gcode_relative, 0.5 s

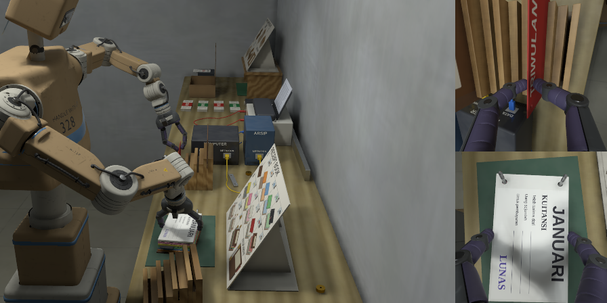R 399 4 51, 5 47 -88, 99 -12 0, 99, tips 0 -59 146, 0 57 147. L 359 472 128, 39 -11 -92, -92 -7 -38, 4, tips 0 11 146, 0 -10 146. Base. Camera 510 -1379 859, 2 93 -37, 100 -1 2

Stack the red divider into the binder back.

T1 G91 G1 X-0.5 Y0.9 Z0.4 A0.0 B0.0 C0.0 S86.6
T1 M100 (thumb) 0.0 -14.7 -0.9
T1 M100 (index) 0.0 20.5 -0.8
T2 G91 G1 X0.6 Y0.1 Z5.6 A-0.1 B4.4 C-0.5 S0.0
T2 M100 (thumb) 0.0 -17.3 -8.5
T2 M100 (index) 0.0 25.6 -14.1
